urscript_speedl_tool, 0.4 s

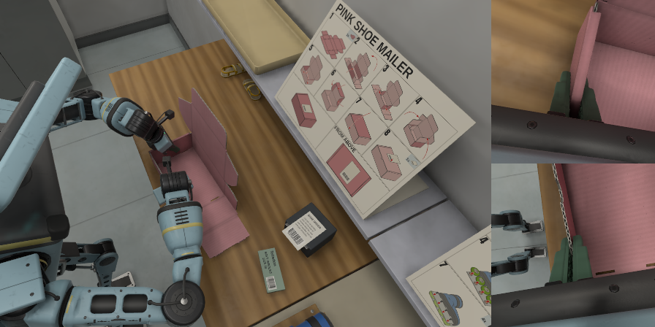R -243 1016 549, -23 90 36, 85 1 53, 3. L -262 1042 753, 35 91 22, 53 0 -85, 9. Base. Camera 1905, 0 84 55, 100 0 0

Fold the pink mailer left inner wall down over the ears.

speedl(in_tool([0.000, 0.000, 0.000, 0.00, 0.00, 0.00]), a=5) # right
rq_move(254) # right
speedl(in_tool([-0.004, 0.000, 0.007, 0.00, 0.01, 0.00]), a=5) # left
rq_move(239) # left
set_base([0.000, 0.000, 0.000])
